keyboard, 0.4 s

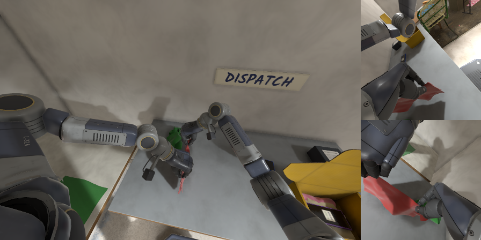R 37 518 398, 0 100 0, -99 0 16, 0, tips 15 39 125, 16 52 126, 7 45 62, -10 43 56, -22 42 51. L 7 520 238, 0 100 0, -99 0 11, 0, tips 15 -38 125, 16 -53 126, 7 -45 63, -10 -43 56, -22 -42 51. Base. Head 10 42. Camera 686, 0 67 74, 100 0 0

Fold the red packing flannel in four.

R> d4 f23 s1 j1 L> d4 f24 j1
